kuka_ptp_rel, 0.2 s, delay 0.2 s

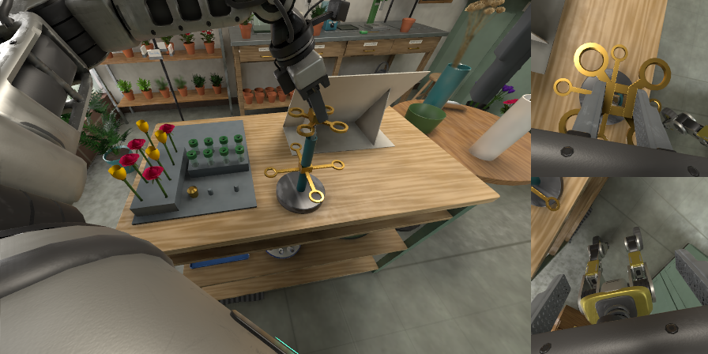R joints 144 30 -103 101 -42 97 -112, 327 -96 422, 0 0 -100, 0 -100 0, 110. L joints 107 50 -93 108 -80 67 9, 478 126 283, 32 -38 -87, -77 -64 0, 29. Torso joints 472. Base. Head 30 48. Camera 108 39 483, 58 33 -74, 50 -87 0

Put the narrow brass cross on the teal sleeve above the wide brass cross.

R: PTP_REL {A1 -0.03, A2 0.06, A3 -0.02, A4 0.01, A5 -0.03, A6 0.00, A7 -0.05}
L: PTP_REL {A1 -1.37, A2 0.23, A3 -0.65, A4 0.66, A5 -1.55, A6 -1.36, A7 0.35}
L: GRIP(19.4)
